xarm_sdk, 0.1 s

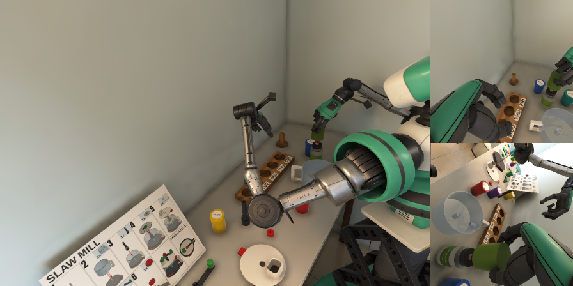R 441 5 1082, 40 15 -90, -36 93 0, 48, tips 14 15 124, 24 78 125, 5 79 125, -10 43 56, -22 42 51. L 422 280 1165, -12 -48 -87, -96 27 -1, 34, tips 15 -23 124, 24 -71 125, 6 -71 125, -10 -40 66, -22 -39 60. Base. Camera -343 732 1692, 81 -23 -53, -35 -92 -14
right.set_servo_cartesian([441.3, 4.8, 1081.5, -179.8, 25.4, -158.5])
right.set_gripper_position(425)
right.move_thumb(13.6, 15.3, 124.5)
right.move_index(23.7, 77.8, 125.5)
right.move_middle(5.5, 78.9, 125.2)
right.move_ring(-10.3, 43.2, 56.0)
right.move_little(-21.9, 41.5, 50.8)
left.set_servo_cartesian([421.6, 280.1, 1164.9, -179.4, -29.5, -105.8])
left.set_gripper_position(299)
left.move_thumb(15.1, -22.6, 124.3)
left.move_index(23.7, -71.3, 125.3)
left.move_middle(6.4, -71.3, 124.8)
left.move_ring(-9.7, -40.1, 65.8)
left.move_little(-21.6, -38.9, 59.7)
base.move(0.0, 0.0, 0.0)

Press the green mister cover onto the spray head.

right.set_servo_cartesian([442.5, 0.7, 1064.0, -179.9, 24.9, -158.6])
right.set_gripper_position(298)
right.move_thumb(15.9, 47.2, 116.5)
right.move_index(21.9, 61.4, 122.5)
right.move_middle(5.7, 61.8, 120.7)
right.move_ring(-10.7, 42.7, 55.5)
right.move_little(-21.5, 41.5, 50.8)
left.set_servo_cartesian([421.6, 279.8, 1164.9, -179.4, -29.5, -105.8])
left.set_gripper_position(297)
left.move_thumb(15.2, -22.6, 124.6)
left.move_index(23.3, -71.4, 125.1)
left.move_middle(6.5, -71.4, 124.9)
left.move_ring(-9.7, -40.1, 66.2)
left.move_little(-20.9, -39.1, 59.6)
